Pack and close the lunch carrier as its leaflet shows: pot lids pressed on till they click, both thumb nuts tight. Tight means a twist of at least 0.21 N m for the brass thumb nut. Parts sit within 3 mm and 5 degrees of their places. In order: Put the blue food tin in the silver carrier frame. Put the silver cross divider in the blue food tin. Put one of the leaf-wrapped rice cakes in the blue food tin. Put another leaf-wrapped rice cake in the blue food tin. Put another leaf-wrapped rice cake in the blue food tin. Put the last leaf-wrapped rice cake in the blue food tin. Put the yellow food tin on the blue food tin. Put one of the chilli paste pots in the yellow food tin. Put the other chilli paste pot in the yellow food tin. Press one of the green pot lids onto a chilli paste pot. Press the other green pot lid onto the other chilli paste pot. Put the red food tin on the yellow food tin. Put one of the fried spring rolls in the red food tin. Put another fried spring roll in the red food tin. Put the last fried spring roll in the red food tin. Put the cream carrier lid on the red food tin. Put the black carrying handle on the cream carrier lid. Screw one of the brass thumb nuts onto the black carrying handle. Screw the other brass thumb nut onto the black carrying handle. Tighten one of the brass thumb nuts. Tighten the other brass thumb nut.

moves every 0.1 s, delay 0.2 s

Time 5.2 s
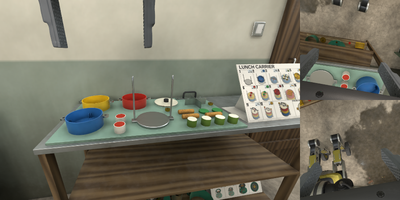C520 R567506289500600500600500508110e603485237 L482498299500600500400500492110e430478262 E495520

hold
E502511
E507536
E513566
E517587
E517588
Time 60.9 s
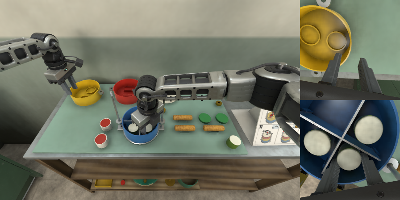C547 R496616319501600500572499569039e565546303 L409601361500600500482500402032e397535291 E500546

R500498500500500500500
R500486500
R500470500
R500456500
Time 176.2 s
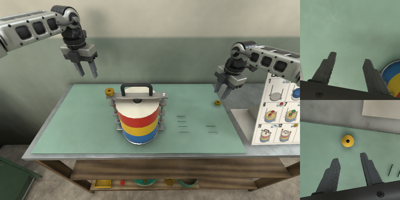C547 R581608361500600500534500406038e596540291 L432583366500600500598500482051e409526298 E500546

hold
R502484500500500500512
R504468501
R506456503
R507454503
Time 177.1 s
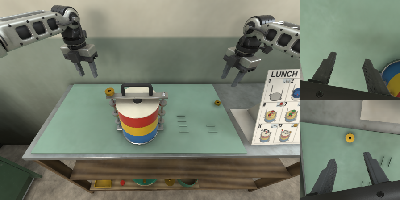C547 R585588363500600500534500406050e597532291 L432583366500600500598500482051e409526298 E500546

R500553500
R500555500
R500552500
R500546500
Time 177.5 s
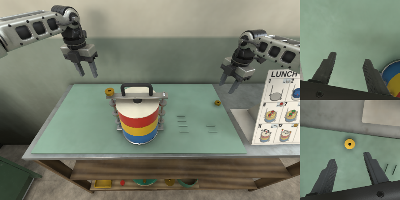C547 R585605363500600499534499406050e594541293 L432583366500600500598500482051e409526298 E500546

R500535500
R500524500
R500511500
hold
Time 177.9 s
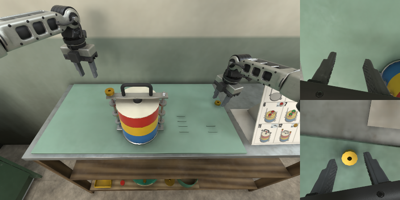C547 R585624363500600499535499406050e588549294 L432583366500600500598500482051e409526298 E500546

R500500500
hold
R500500500500500500460
R500500500500500500460
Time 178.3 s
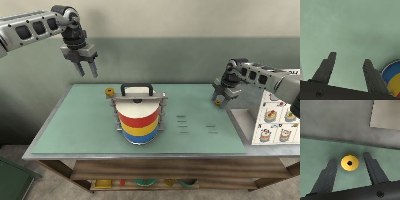C547 R585625363500600500535500406050e588549294 L432583366500600500598500482051e409526298 E500546

R500500500500500500468
hold
R500497500
R500485500
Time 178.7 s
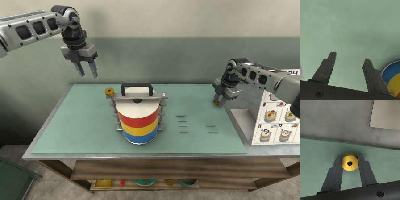C547 R585625363500600500535500406027e588549294 L432583366500600500598500482051e409526298 E500546

R501470500
R500456500
R500449500
R500446500
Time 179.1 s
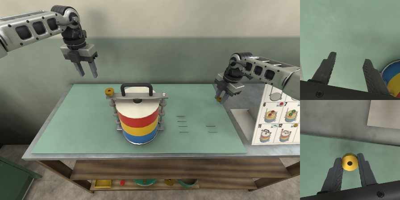C547 R585611363500600500535500406027e593543292 L432583366500600500598500482051e409526298 E500546

R499447500
R496448498500499500500
R490450495500496500500
R478461490499490500500
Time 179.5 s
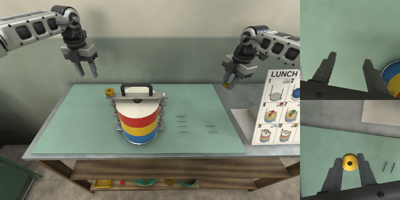C547 R584590362500600500535500406027e597533291 L432583366500600500598500482051e409526298 E500546

R467474485499485500500
R461483482500482500500
R460487481500481500500
R460488481499481500500
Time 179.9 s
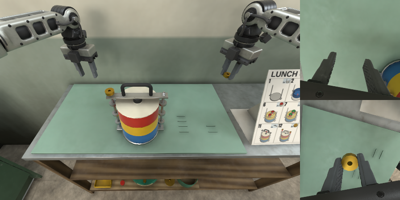C547 R572577357501600500553500415027e599528290 L432583366500600500598500482051e409526298 E500546

R460488481499482501500
R460487482500482501500
R460487481500482500500
R460487481500481500500
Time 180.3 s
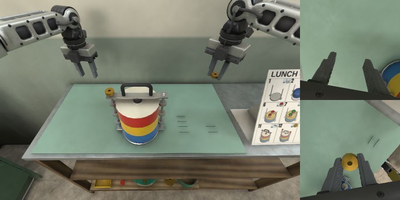C547 R554572348500600500574500433027e597526291 L432583366500600500598500482051e409526298 E500546

R460488482499481500500
R461488481499482500500
R461488481500482500500e483489509
R460487482500482501500e480490510
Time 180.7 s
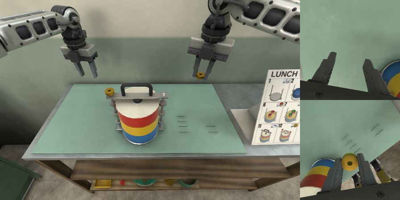C547 R537567340501600500590499457027e591524295 L432583366500600500598500482051e409526298 E500546

R460487482500482501500e479494510
R460487481500482500500e476492510
R462488482500482500500
R468490485500485500500
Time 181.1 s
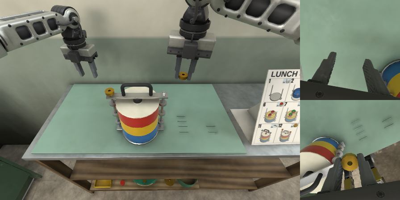C547 R518560331501600501599500486027e582520299 L432583366500600500598500482051e409526298 E500546

R476493489500489500500
R488496494500494500500
R496498498
R500500500499500501500
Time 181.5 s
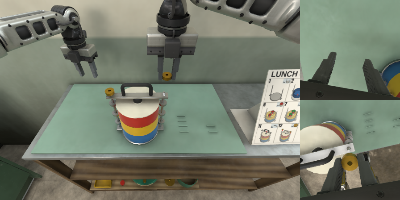C547 R509558327501600501600499500027e575518301 L432583366500600500598500482051e409526298 E500546

hold
R501502500
R500511500
R500522499
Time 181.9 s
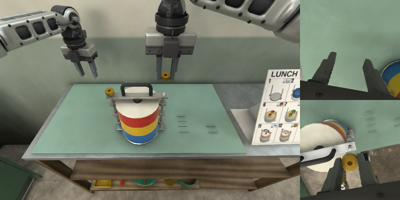C547 R509558327500600500600500500027e575518301 L432583366500600500598500482051e409526298 E500546

R501526499499500500500
R501524500
R500518500
R499512500
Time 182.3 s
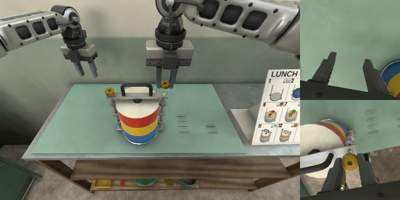C547 R509569327500600499600500500027e576523302 L432583366500600500598500482051e409526298 E500546

R500509500
R500508500
R500505500
hold
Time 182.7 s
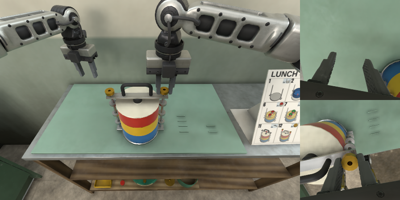C547 R509573327500600499600500500027e576526302 L432583366500600500598500482051e409526298 E500546

hold
L508494491500499500492
L516487481500498500500
L523480473500498500500
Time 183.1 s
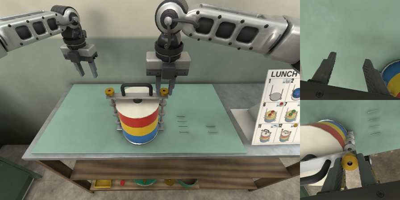C547 R509573327500600499600500500027e576526302 L435582363500600500599500483043e408526297 E500546

L527478468500497500500
L529477466499497500500e490486492
L529477466499497499500e493484493
L530477466499497499500
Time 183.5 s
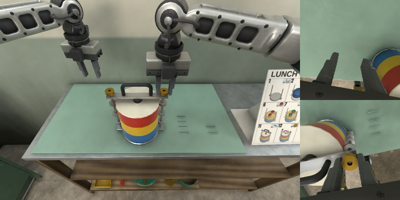C547 R509573327500600499600500500027e576526302 L445573352500600501599501487043e402521294 E500546

L529477465499497500500
L530477465499497500500
L529479467499497500500
L524488472
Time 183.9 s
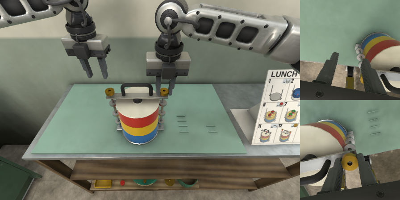C547 R509573327500600499600500500027e576526302 L459562335500600500600500492043e401514292 E500546

L518497479499499500500
L510500489
L504500497
hold
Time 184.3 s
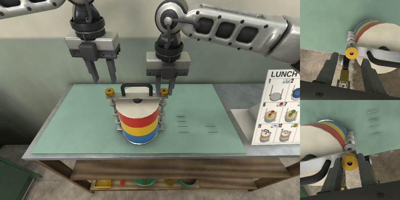C547 R509573327500600499600500500027e576526302 L465560327500600500600500493043e403512292 E500546

hold
L500511500
L500521500500499499500
L500522500
L500519500500500500500
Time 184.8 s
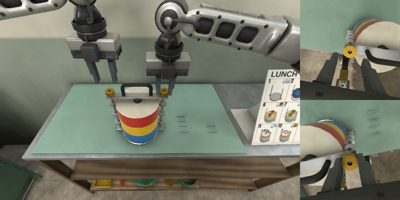C547 R509573327500600499600500500027e576526302 L465565327500600500600500494043e402514293 E500546

L500517500
L500515500
L500509500
hold
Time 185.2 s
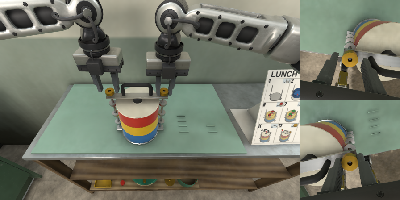C547 R509573327500600499600500500027e576526302 L465572327500600500600500494043e402518293 E500546

hold
hold
R500501500500500500505 L500500501500500500482
hold
L500500500
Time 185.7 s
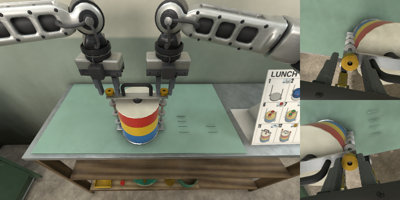C547 R509573327500600499600500500027e576526302 L465573327500600500600500494043e402518293 E500546

L500500500500500500493
R500501500500512500500
R500501500500533500500
R500501500500548500500
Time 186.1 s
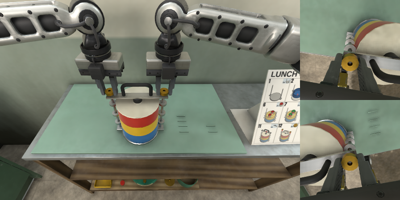C547 R509573327500600499600500498027e576526302 L465573327500600500600500494029e402518293 E500546

R500501500500553500500
R500501500500553500500
R500501500500553500500
R500501500500554500500 L500500500500511500500
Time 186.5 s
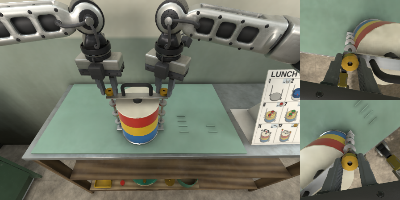C547 R509573327499600500569500428027e577525302 L465573327500600500600500494029e402518293 E500546

R500501501500554500500 L500500500500532500500
R500501501500553500500e499495500 L500500500500546500500
R500501501500553500500 L499500500500550500500e500500500
R500501501500554500500 L499500500500551500500
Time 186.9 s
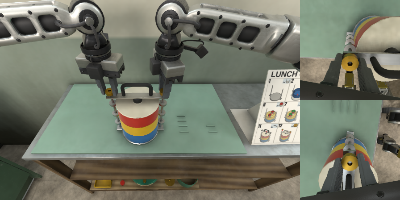C547 R509573327499600500498500400027e577524302 L465573327500600500589500455029e402519293 E500546

R500501501500554500500 L499500500500551500500
R500501501500553500500 L499500500500551500500
R500501501500553500500 L499500500500551500500
R500501501500553500500 L499500500500551500500
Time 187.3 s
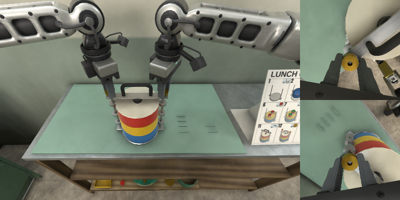C547 R509573327499600501427500432027e577523302 L465573327500600500534500406029e402520293 E500546

R500501501500553500500 L499500501500551500500
R500501501500554500500 L499500501500551500500e500500500
R501501500500554500500 L499500501500551500500
R501501500500553500500 L499500501500551500500
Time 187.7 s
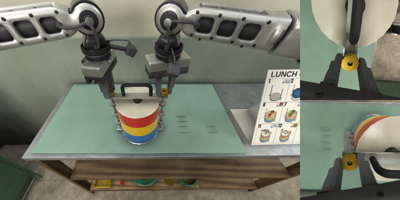C547 R509573328500600501400500494027e576522302 L465573327500600500468500405029e402521294 E500546

R500501500500553500500 L499500501500551500500
R500501500500553500500 L499500501500551500500
R500501500500553500500 L499500501500551500500
R500501500500553500500e500494499 L499500501501551500500e500500500
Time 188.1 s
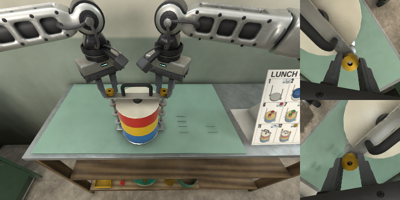C547 R509573328501600501433500574027e576522302 L465573327500600500407500462029e402523294 E500546

R500501500500553500500 L500500501501551500500
R500501500500541500500 L500500501500539500500
R500501500500520500500 L499500501500519500500
hold
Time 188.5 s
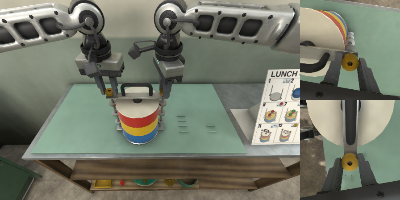C547 R509573327501600500494500600027e576519301 L465573328500600500403500526029e402523294 E500546

hold
R500501500500500500515 L499500501500500500514
R500501500500500500511 L499500501500500500510
R500501501500499500500
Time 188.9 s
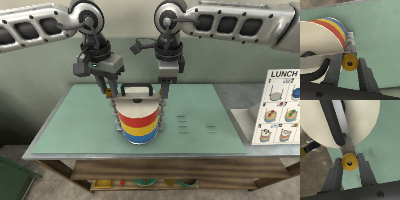C547 R509573327501600500504500600036e576519301 L465573327500600500406500535029e401523294 E500546

hold
R500499500500496500500 L501500500500496500500
R500500500500478500500 L501500500500477500500
R500500500500459500500 L500500500500457500500
